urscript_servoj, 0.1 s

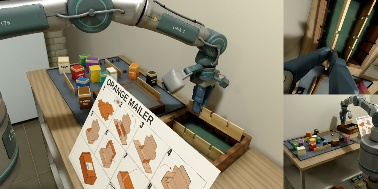R joints 10 74 38 -1 68 -114, 784 -131 100, -1 -1 -100, -97 -25 2, 4. Torso joints 258. Base. Camera 295 -666 565, 38 77 -51, 91 -42 4
servoj([0.1665, 1.2972, 0.6583, -0.0162, 1.1929, -1.9830])
rq_move(245)
set_torso([0.258])
set_base([0.000, 0.000, 0.0000])

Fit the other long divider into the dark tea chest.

servoj([0.1665, 1.3037, 0.6546, -0.0179, 1.1905, -1.9828])
rq_move(255)
set_base([0.000, 0.000, -0.0001])
